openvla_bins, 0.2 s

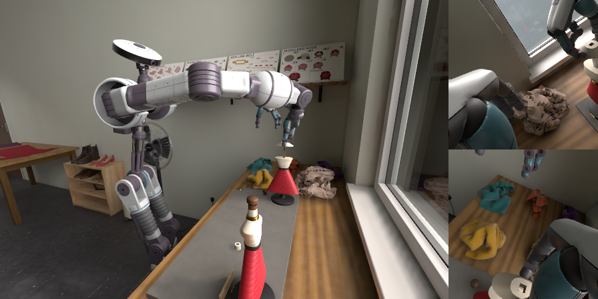R 314 -34 1055, -22 97 12, 41 -2 91, 21, tips 22 28 153, 23 82 155, 9 56 79. L 269 -150 1291, 4 97 24, -91 -6 42, 100, tips 21 2 154, 30 -118 155, 5 -118 155. Base. Camera 1378, -4 -97 -25

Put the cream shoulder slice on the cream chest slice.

128 134 130 128 128 128 12 128 128 128 128 128 128 128 128 128 128 128 128 128 128 128 214 128 128 128 128 128 128 128 128 128 128 128 128
